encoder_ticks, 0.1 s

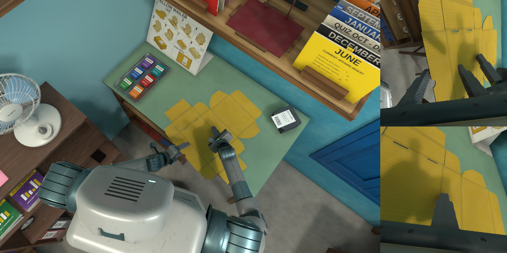R joints 6 19 -36 87 -165 32 -31, 595 -98 20, 66 37 -65, 74 -50 45, 0. L joints 0 26 -57 105 -12 -45 -53, 428 30 26, 60 -37 -71, 60 -38 70, 70. Torso joints 922. Base. Camera 90 -107 1369, 33 10 -94, 30 -96 0
2121,2267,1639,3037,167,2415,1700,0,2050,2342,1402,3247,1914,1536,1450,70,922,0,0,2048

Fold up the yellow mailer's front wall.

2124,2268,1632,3031,176,2421,1699,0,2038,2281,1423,3251,1829,1448,1452,70,921,0,0,2048
